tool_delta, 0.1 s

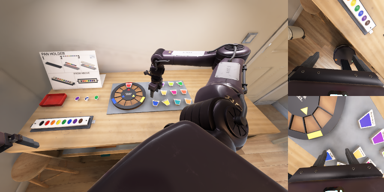R 79 541 477, 0 100 0, 59 0 81, 61. L -447 391 47, 0 100 0, 72 0 69, 110. Base. Head -44 50. Camera 618, 0 77 64, 100 0 0

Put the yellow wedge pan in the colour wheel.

R468504500500499462500 L500500500 B500500500 E500500
